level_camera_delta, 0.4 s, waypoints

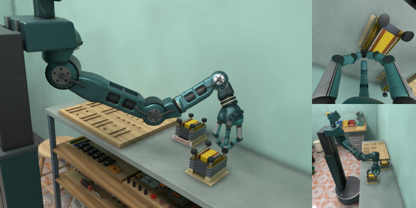R 292 537 999, 0 100 1, -69 -1 72, 15, tips 0 -16 152, 14 8 153, -14 8 153. Base. Camera 665, 2 36 93, 100 -5 0

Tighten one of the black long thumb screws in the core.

R499517499499459499499t500500501i500500500m500500500 B500500500
